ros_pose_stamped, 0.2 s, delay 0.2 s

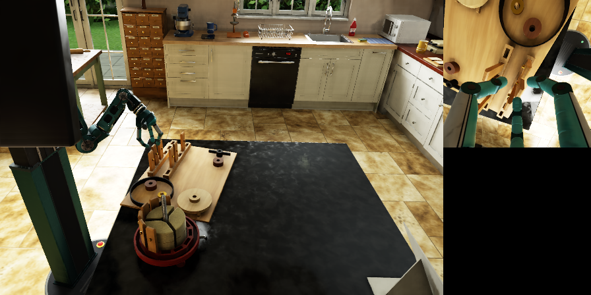R 371 171 174, 19 -1 -98, -98 10 -19, 41, tips 0 -29 152, 25 14 152, -25 15 153. Base. Camera 978 -1010 952, -19 83 -53, 97 24 2
pose: {position: {x: 0.3705, y: 0.1715, z: 0.1740}, orientation: {x: -0.666, y: 0.740, z: -0.068, w: 0.066}}
gripper: {position: 0.0411}
thumb: {thumb_x: 0.0000, thumb_y: -0.0287, thumb_z: 0.1524}
index: {index_x: 0.0248, index_y: 0.0143, index_z: 0.1521}
middle: {middle_x: -0.0253, middle_y: 0.0146, middle_z: 0.1527}
base: {forward: 0.0000, left: 0.0000, turn_left: 0.000}

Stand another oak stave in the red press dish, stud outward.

pose: {position: {x: 0.3626, y: 0.1970, z: 0.1671}, orientation: {x: -0.699, y: 0.709, z: -0.064, w: 0.061}}
gripper: {position: 0.0416}
index: {index_x: 0.0250, index_y: 0.0140, index_z: 0.1521}
middle: {middle_x: -0.0253, middle_y: 0.0143, middle_z: 0.1527}
